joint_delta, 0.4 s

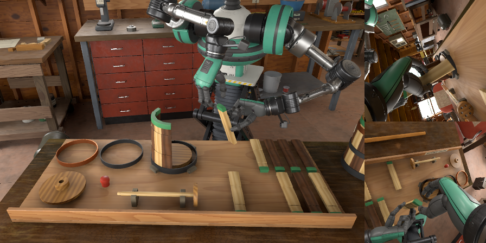R joints 119 -2 -104 67 105 -86 94, 495 114 1045, -37 21 -90, 80 -42 -43, 32, tips 15 23 124, 23 70 125, 6 70 125, -10 40 66, -21 39 60. L joints -2 62 -10 121 120 -41 -146, 438 146 921, 79 -47 -38, 51 86 -1, 29, tips 15 -25 124, 24 -69 125, 6 -69 125, -10 -43 56, -22 -42 51. Torso joints 255. Base. Camera 1251 368 1440, -76 -38 -52, -45 90 -1

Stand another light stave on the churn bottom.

R470492528485471476522501t500500500r500500500l499500500 L500499498498499500499485t502479494i499511497m500512496r500501500l500500500 T501 B500500500
